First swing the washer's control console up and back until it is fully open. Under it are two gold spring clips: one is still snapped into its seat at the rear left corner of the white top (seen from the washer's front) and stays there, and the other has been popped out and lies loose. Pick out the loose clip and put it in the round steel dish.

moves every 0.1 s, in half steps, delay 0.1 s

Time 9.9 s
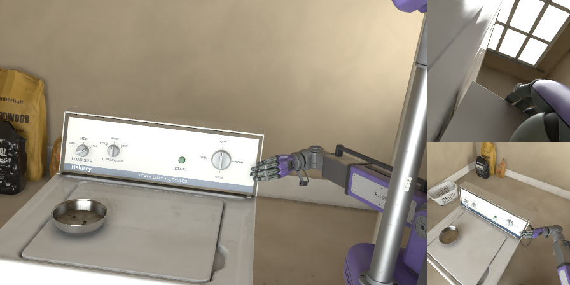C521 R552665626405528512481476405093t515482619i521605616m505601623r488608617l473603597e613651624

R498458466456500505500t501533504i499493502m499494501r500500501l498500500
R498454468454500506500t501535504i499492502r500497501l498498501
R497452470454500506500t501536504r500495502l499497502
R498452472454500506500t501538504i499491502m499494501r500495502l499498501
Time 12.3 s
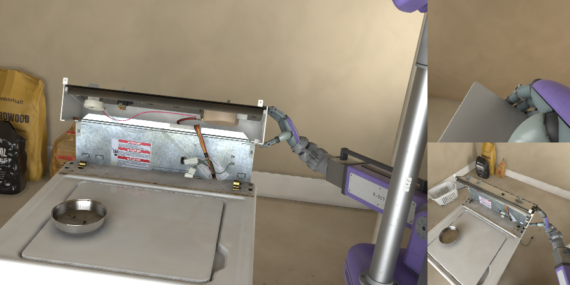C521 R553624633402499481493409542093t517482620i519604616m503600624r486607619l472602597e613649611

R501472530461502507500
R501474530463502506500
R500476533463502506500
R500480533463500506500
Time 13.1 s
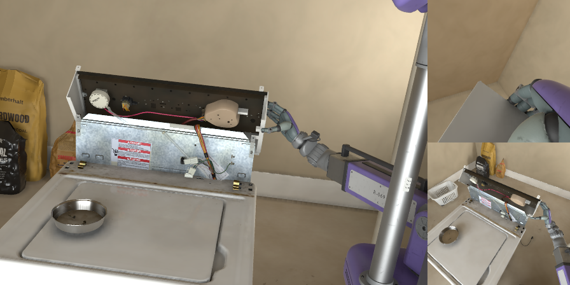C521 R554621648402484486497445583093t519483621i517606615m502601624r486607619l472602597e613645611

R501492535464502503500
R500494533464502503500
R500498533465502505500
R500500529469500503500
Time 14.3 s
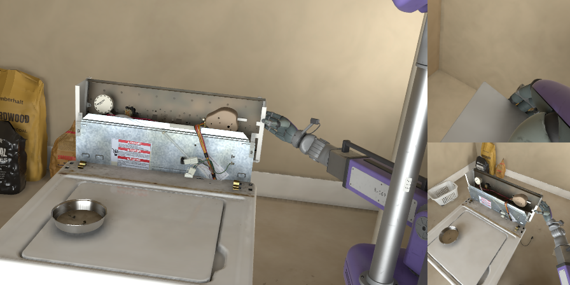C521 R556627663403474498499498600093t519485621i516608615m500603623r486607619l472602597e614642613

hold
R498486501t500532504i503489504m503492501r501495502
R500486500t499509502i501497501m501498500r500499500
Rt500499500i500500499m500501500r500500499
R503486501i501501499r501500500l500501499
R506490499502500499500t502500500m500501500r500501499l500502499
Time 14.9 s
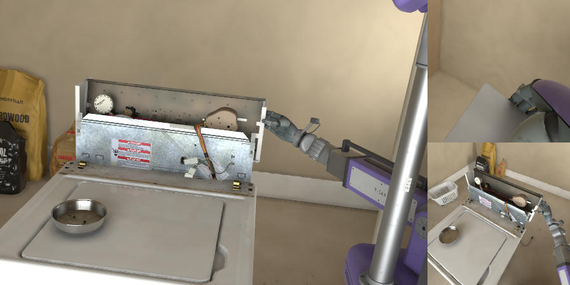C521 R556626663403474498499497600093t517481620i515609614m500604623r485607618l472603597e613642613

R510494498i500501500r500502499l500502499
R520496495t502500498i500504498m500503498r500504498l500504498
R535498495502502499500t500496495i502510494m502509495r501508495l500507495
R554504497505512496500t498492494i504513492m503514491r502506496l500508494
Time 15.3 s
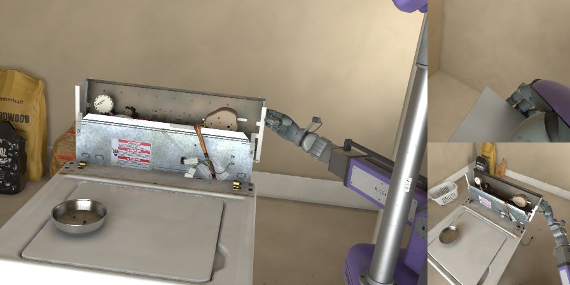C521 R558625663403475498499497600093t520481619i516612612m500607622r485611617l471606595e615641613

R564512501507524490500t498494496m503511493r501507495
R562522505507536481500t497498499i503504498m502505497r501504497l500503497
R553526511506544475500t497498499i502500500
R539528513502548466500i501499501l500501499
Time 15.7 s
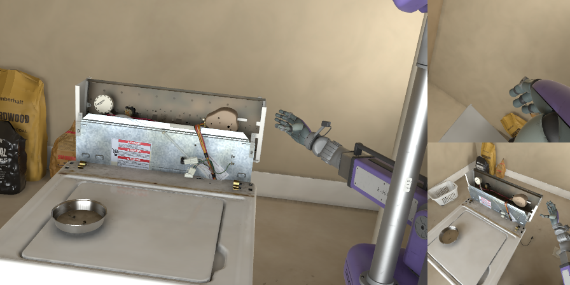C521 R570629665403483515517492598093t517476615i520623606m503619614r487618611l471613589e622642608

R526524514498546463500t499500500i501498502
R516516510496534471500i501498502
R507508506495520480500i500497503
R505506502496512486500i500497502
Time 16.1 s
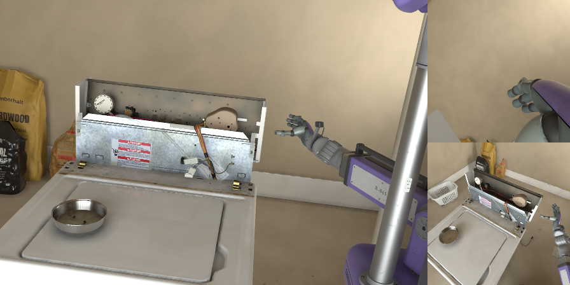C521 R575634668409504541540486591093t515476615i521621608m504619615r487619611l471614589e620639600

R504502500497512488500i500497502
R505500502498512490500
R503502501497510488500
R503506501494508487500
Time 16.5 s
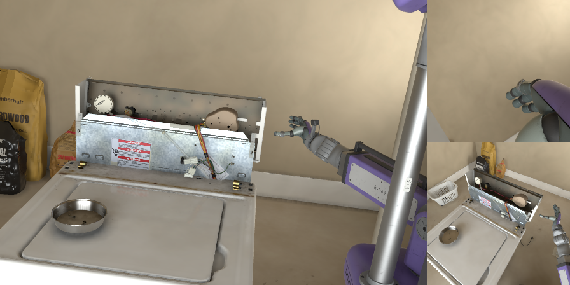C521 R576635669413512548546485588093t515476615i521618610m504619615r487619611l471614589e618637598

R504506498492512482500
R504508494484518470500
R501512484476520458500
R498514472471516452500
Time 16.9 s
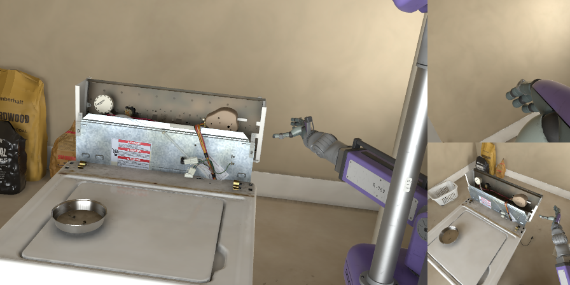C521 R576638669422529555552484584093t515476615i521618610m504619615r487619611l471614589e615633596

R492516455466510450500
R483518435460502452500
R472518416458498456500
R460520399458496462500
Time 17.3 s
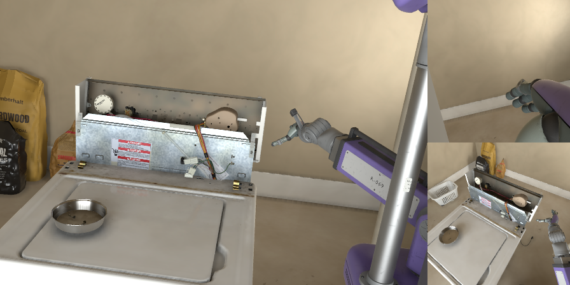C521 R574643658440565547552486584093t515476615i521618610m504619615r487619611l471614589e607622590

R451522388461496467500
R445520386465494472500
R440518389471492476500
R434520394479488479500
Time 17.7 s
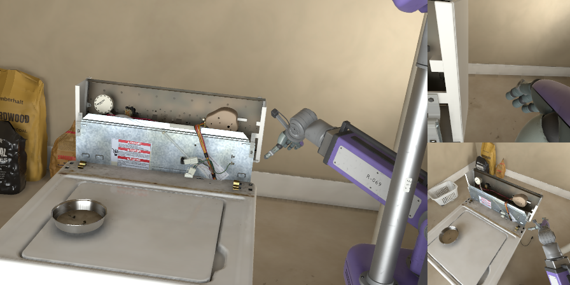C521 R565648636456586526547497588093t515476615i521618610m504619615r487619611l471614589e595614580

R429522407486480484500
R426526431494470492500
R427526457502462499500
R437524478508462503500
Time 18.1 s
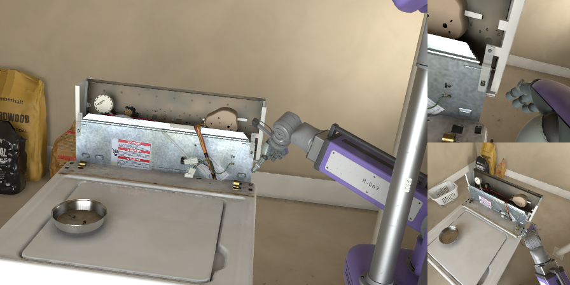C521 R551654618462592513533500594093t515476615i521618610m504619615r487619611l471614589e584614569

R450518492510468507500
R462512500510474508500
R472508502508480507500
hold
